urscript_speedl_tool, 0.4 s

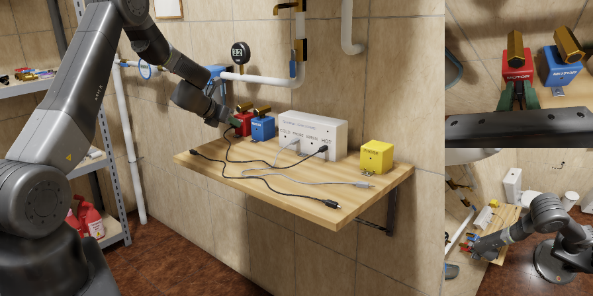R 8 392 1216, 61 59 54, 66 0 -75, 17. Base. Camera 445, -3 37 93, 100 8 0

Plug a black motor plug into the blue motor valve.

speedl(in_tool([0.001, 0.000, -0.012, 0.02, 0.01, -0.03]), a=5)
rq_move(172)
set_base([-0.001, 0.000, 0.001])
